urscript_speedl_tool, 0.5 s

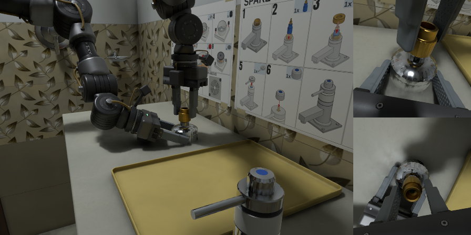R 20 186 643, 0 100 0, 79 0 -62, 41. L 10 250 641, 92 37 15, 17 0 -99, 71. Camera 264, 0 30 95, 100 1 0

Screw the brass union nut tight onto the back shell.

speedl(in_tool([0.000, 0.000, -0.001, -0.01, 0.00, -2.07]), a=5) # right
rq_move(160) # right
speedl(in_tool([0.000, 0.000, 0.000, 0.00, 0.00, 0.00]), a=5) # left
rq_move(111) # left
